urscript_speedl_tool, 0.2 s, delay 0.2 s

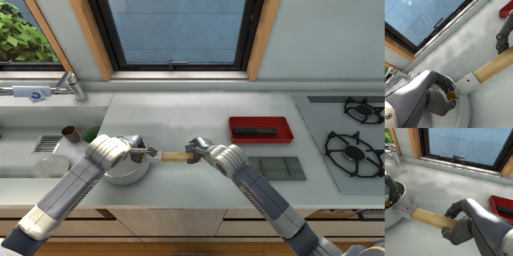R -9 609 368, -48 88 2, 3 -1 100, 23, tips 15 29 124, 24 66 125, 6 66 125, -10 43 56, -22 42 51. L -195 598 362, 0 100 1, 0 1 -100, 16, tips 15 -31 124, 24 -62 125, 6 -63 126, -10 -43 56, -22 -42 50. Base. Camera 671, 0 77 64, 100 0 0

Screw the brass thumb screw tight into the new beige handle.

speedl(in_tool([0.008, 0.000, 0.003, 0.00, 0.00, 0.00]), a=5) # right
rq_move(235) # right
set_thumb([0.000, 0.000, 0.000]) # right
set_index([0.000, 0.000, 0.000]) # right
set_middle([0.000, 0.000, 0.000]) # right
set_ring([0.000, 0.000, 0.000]) # right
set_little([0.000, 0.000, 0.000]) # right
speedl(in_tool([0.035, -0.014, -0.105, 0.00, 0.01, 1.30]), a=5) # left
rq_move(251) # left
set_thumb([-0.006, -0.006, -0.001]) # left
set_index([0.000, 0.000, 0.000]) # left
set_middle([0.001, 0.004, -0.007]) # left
set_ring([0.000, 0.000, 0.000]) # left
set_little([0.000, 0.000, 0.000]) # left
set_base([0.000, 0.000, 0.00])
